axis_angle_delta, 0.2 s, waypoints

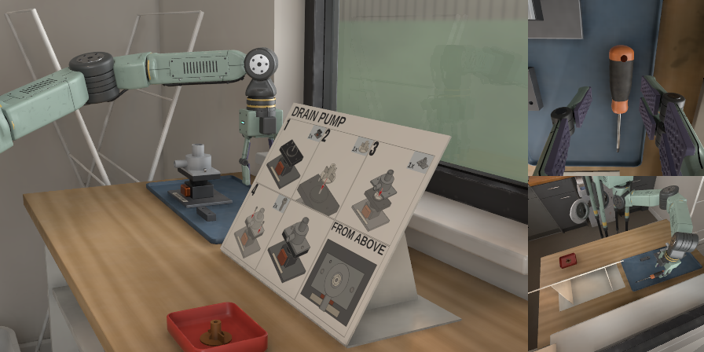R 835 -108 79, 0 0 -100, 98 -21 0, 55. Base. Camera -21 -1272 403, 58 78 -22, 80 -60 0

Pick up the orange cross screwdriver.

position: 0.2 -0.3 -0.8; rotation: -0.44 -0.82 -0.37 0.3
